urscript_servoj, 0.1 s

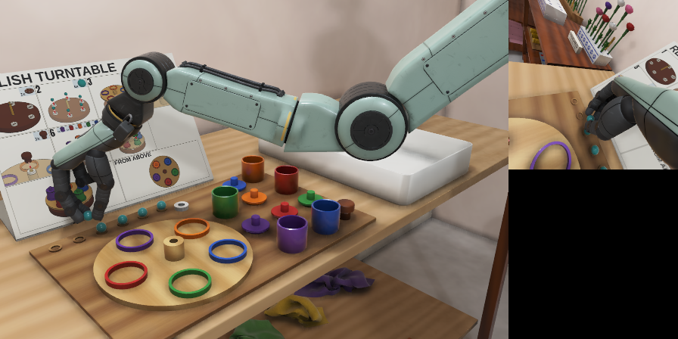R joints -31 41 65 2 -69 -3, 718 407 858, 0 0 -100, 84 55 0, 9, tips 19 42 148, 31 70 150, 8 69 150, -13 50 70. Torso joints 600. Base. Camera 8 791 1245, 60 -70 -38, -76 -65 -1
servoj([-0.5342, 0.7120, 1.1313, 0.0296, -1.1967, -0.0492])
rq_move(235)
set_thumb([0.019, 0.042, 0.148])
set_index([0.031, 0.070, 0.150])
set_middle([0.008, 0.069, 0.150])
set_ring([-0.013, 0.050, 0.070])
set_torso([0.600])
set_base([0.000, 0.000, 0.0000])

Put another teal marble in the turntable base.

servoj([-0.4828, 0.6241, 1.3190, 0.0117, -1.2968, -0.0217])
rq_move(255)
set_thumb([0.020, 0.049, 0.147])
set_index([0.030, 0.067, 0.149])
set_middle([0.008, 0.067, 0.148])
set_ring([-0.013, 0.050, 0.069])
